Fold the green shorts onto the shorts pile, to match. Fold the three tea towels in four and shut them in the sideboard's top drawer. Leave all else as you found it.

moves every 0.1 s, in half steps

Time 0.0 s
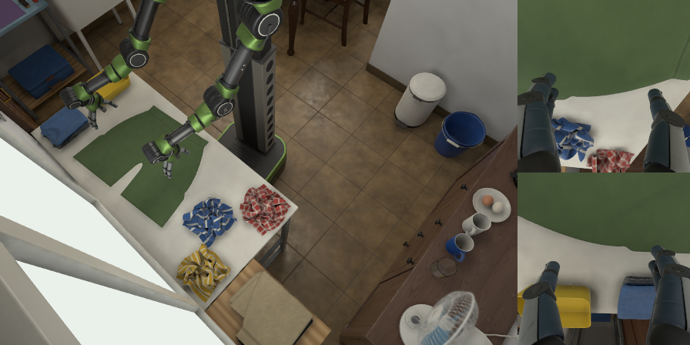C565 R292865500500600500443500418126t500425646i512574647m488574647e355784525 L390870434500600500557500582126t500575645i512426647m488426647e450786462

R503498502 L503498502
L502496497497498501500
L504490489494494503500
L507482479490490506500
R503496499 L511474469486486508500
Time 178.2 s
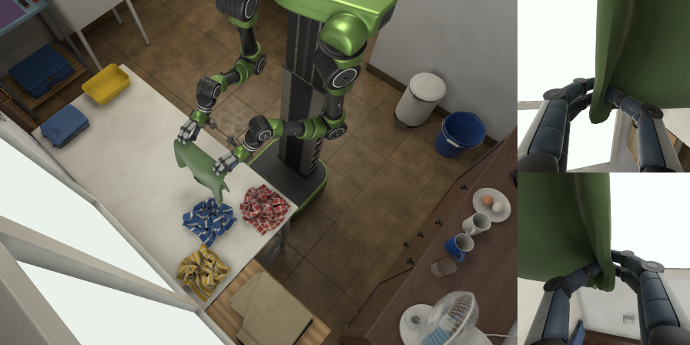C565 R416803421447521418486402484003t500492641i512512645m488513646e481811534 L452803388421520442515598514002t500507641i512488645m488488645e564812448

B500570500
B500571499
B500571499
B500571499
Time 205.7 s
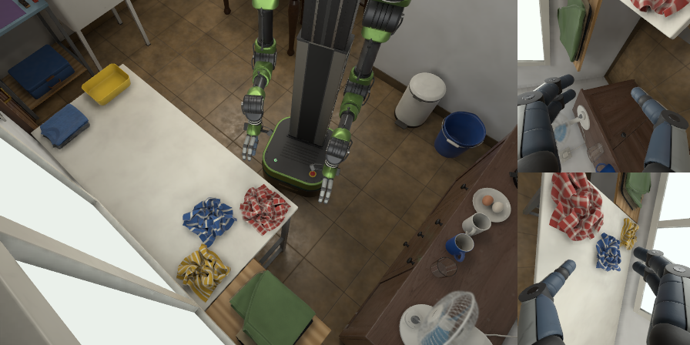C565 R478838428482566427476425438082t500450646i512550647m488550647e496813540 L557851382480562424509579561082t500550646i512450647m488452646e595812494

R490484522495502504500t500499500m500500499 L603522462488470497500t500499500i500502500m500501500
R488484521494502503500t500503500i500496500m500496500 L604522467488470497500t500497500m500503500
R490484522494504503500t500501500i500499500m500499500 L606522471488470497500t500499500i500501500m500501500
R491484520t500505500i500497500m500497500 L607520474488472497500t500497500i500502500m500502500
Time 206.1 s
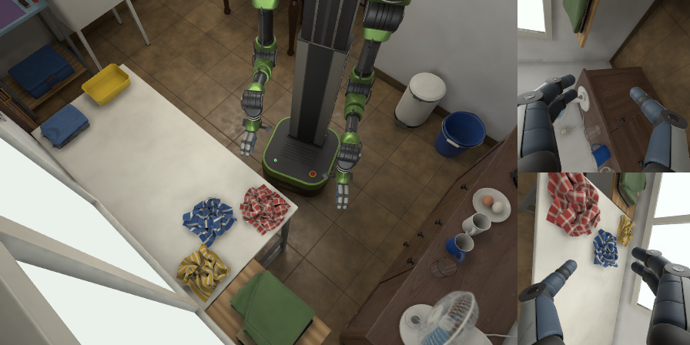C565 R476836431480563425477422441078t500452645i512547647m488548646e496813544 L575855376494557418500582557078t500548646i512452647m488454647e597813496

R491482520495504504500t500501500i500499500m500499500 L609520479489472496500t500501500i500499500m500501500
R491482520 L610520485489472496500t500497500i500502500m500503500
R492482523495504504500t500501500m500499500 L610522489489472496500t500501500i500500499m500501500
R492482523t500501500i500499500 L611520495489472496500t500497500i500503500m500502500
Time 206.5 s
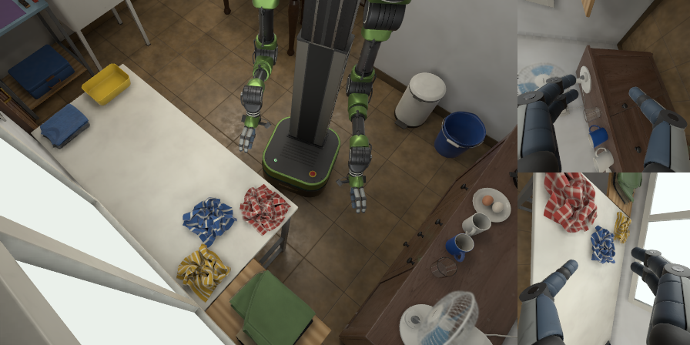C565 R474833434477561424477421444076t500454645i512547647m488547646e497813547 L594859373509551414494586551075t500546646i512453646m488455647e597813498

R492482523495504504500 L611520499489472496500t500499500m500500499
R490482522494502503500t500504500i500497500m500496500 L611518504489472496500t500497499m500502500
R490480522494502503500t500501500i500499500m500499500 L611518508489472496500t500500499m500501500
R491480525494502503500t500504500i500497500m500497500 L610518513489472496500i500501500
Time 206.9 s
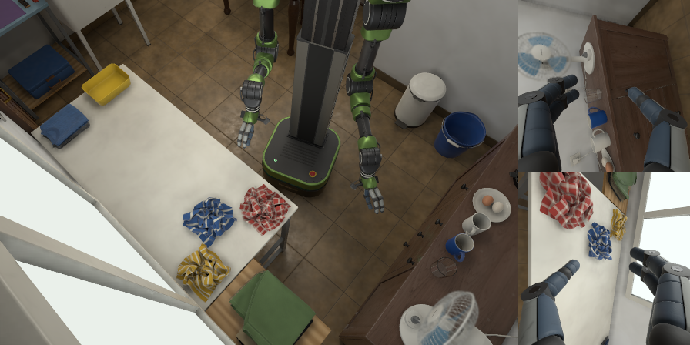C565 R472830438475558422478419446072t500456645i512545647m488544646e498813551 L613862373524545414488589544071t500544645i512455647m488457646e598813499

R491480525495504504500t500501500i500499500m500499500 L609518519490472494500t500499500i500500499
R492480523495504504500t500500501i500498500m500498500 L609518523490474494500t500499500i500502500
R492480523495504504500t500501500i500499500m500499500 L608518530490474494500t500498500i500503500m500501500
R492478526495504504500t500501500i500498500m500498500 L607518534490474494500t500496500m500503500
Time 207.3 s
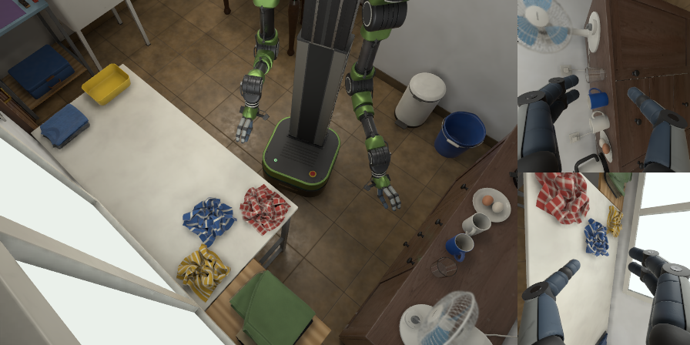C565 R471827441472555421479417449069t500457646i512543647m488543646e498812555 L631865377538539416485592536069t500544645i512457647m488457646e598813501

R492478526495504504500t500500499i500499500m500499500 L605518537490474494500t500498500m500502500
R492476526495504504500t500503500i500497500m500496500 L605518542490474494500t500496500i500503500m500503500
R491478525495504504500t500501500m500498500 L602518547490474494500t500499500i500501500m500501500
R491476525494502503500t500504500i500497500m500497500 L599518552490474494500i500501500m500501500
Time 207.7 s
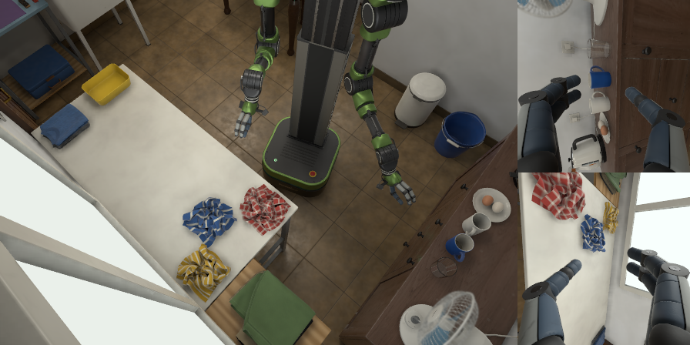C565 R469823445469552421480415452065t500459645i512541647m488541646e499812558 L649868384551533420483595528064t500540645i512459647m488459646e597813503

R491476525494502503500t500501500 L596516558491474492500t500499500
R491476527495504504500t500504500i500498500m500497500 L594516561491474492500t500500501i500502500m500501500
R493476528495504504500t500501500i500499500m500500501 L592516564491474492500i500501500
R494476527495504504500i500499500m500499500 L585516565491476492500t500496500i500503500m500503500
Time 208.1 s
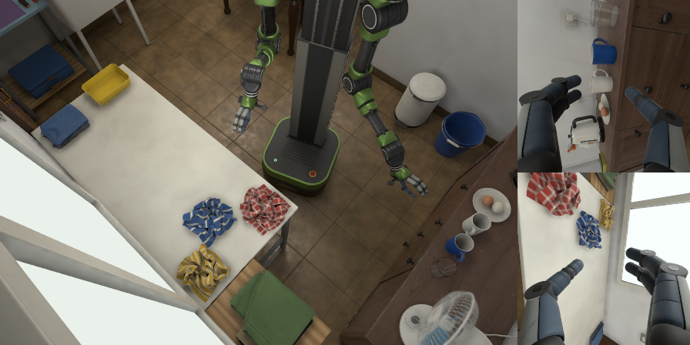C565 R468819449467549420481413455061t500462645i512539647m488539647e500811562 L665871394563526427483596520063t500540646i512460647m488460646e596813504

R493478524i500499500 L574512563491478492500t500499500i500502500m500502500
R494482519496502502500 L557510553492482493500t500497499i500503500m500503500
R496486516496502502500i500499500 L542508543493486496500t500501500i500501500m500501500
L525504526497492498500
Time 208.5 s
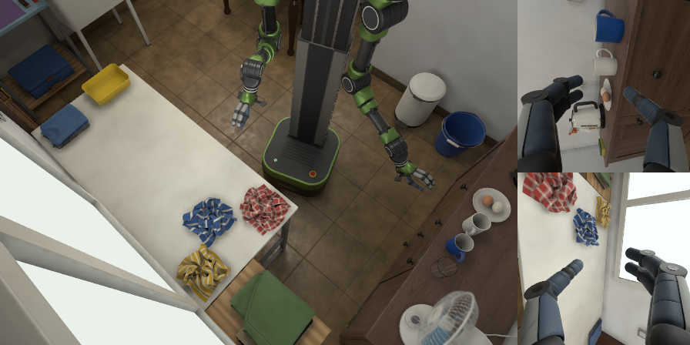C565 R467816452465547419481412457060t500461645i512539647m488538646e501810565 L675873402571521432485598514059t500538645i512462647m488462646e595813505

R499496506 L513502514
hold
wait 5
L497498501
hold
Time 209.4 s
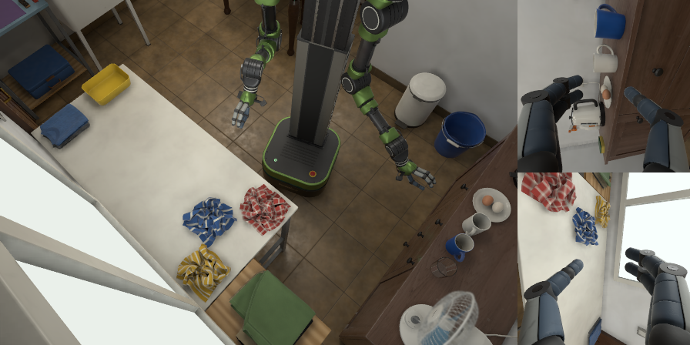C565 R467816452465547419481412457060t500461645i512539647m488538646e502810566 L676873403571521433485598514060t500539646i512462647m488462646e595813505

hold
hold
hold
R501504503 L502504501
R501514503e500516500 L502514501e501516498
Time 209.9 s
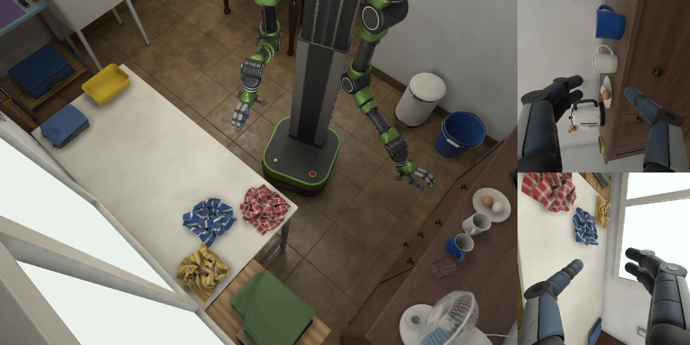C565 R467816452465547419481412457060t500461645i512539647m488538646e502810566 L676874403571521433485598514060t500539646i512462647m488462646e595813505

R501526503e499530497 L502526501e500530500
R499540502e499546497 L499540502e499544502
R499550502e500550500 L499550502e500550500
R499562502e501552505 L499562502e502552497
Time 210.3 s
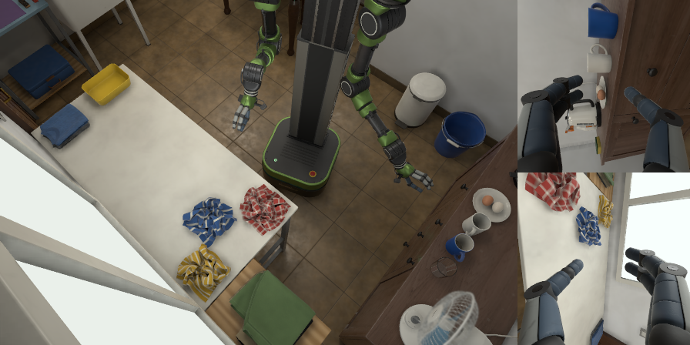C565 R467823452465547419481412457060t500461645i512539647m488538646e502816566 L676881403571521433485598514060t500539646i512462647m488462646e595819505

R499564502e501552505 L499564502e502554497
R501560503e501552503 L499560502e502554497
R501556503e500554500 L499554502e501554498
R501554503e500554500 L502552501e500554500
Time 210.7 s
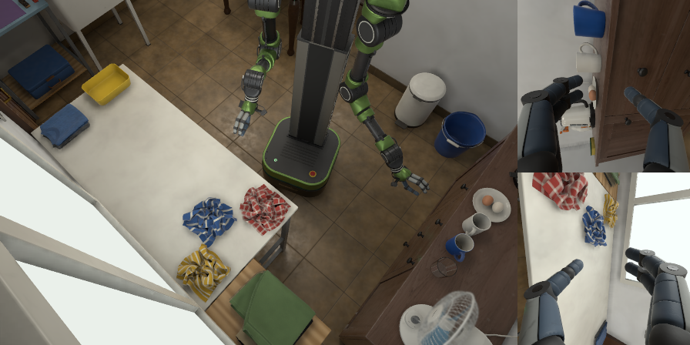C565 R467833452465547419481412457060t500461645i512539647m488538646e502825567 L676891403571520433485598514060t500539646i512462647m488462646e595828505

R499554502e500554500 L502552501e500554500
R499552502e500554500 L501552503e500554500
R499552502e500554500 L499552502e500554500
R501550503e499554497 L499550502e499554502
